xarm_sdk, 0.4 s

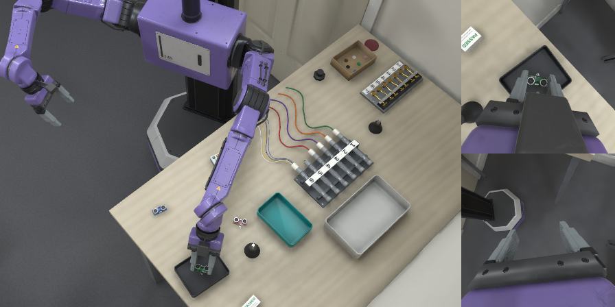R 500 -254 149, -4 45 -89, 100 8 0, 84. L 767 344 47, 54 9 -83, 17 -99 0, 41. Base. Camera 1143 539 1580, -44 -15 -89, -37 93 3
right.set_servo_cartesian([499.5, -254.3, 148.5, -179.9, -27.1, 94.8])
right.set_gripper_position(760)
left.set_servo_cartesian([766.9, 344.4, 47.3, 179.9, -33.4, 9.9])
left.set_gripper_position(367)
base.move(0.0, 0.0, 0.0)

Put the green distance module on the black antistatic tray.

right.set_servo_cartesian([499.2, -254.6, 148.6, -180.0, -27.2, 94.8])
left.set_servo_cartesian([767.2, 344.8, 27.6, 179.9, -33.6, 9.9])
left.set_gripper_position(280)
